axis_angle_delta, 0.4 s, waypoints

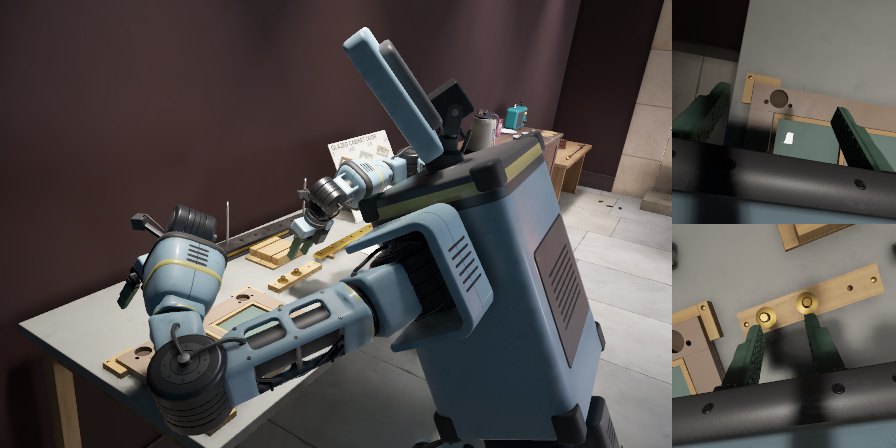R 537 -166 103, 44 -8 -90, -18 -98 0, 40. L 564 311 181, 60 -5 -80, -9 -100 0, 98. Base. Camera -181 935 707, 45 -81 -37, -86 -51 8

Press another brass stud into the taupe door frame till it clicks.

right position: 1.2 -3.1 0.0; rotation: -0.03 -0.01 -1.00 7.3
left position: 0.0 0.0 0.0
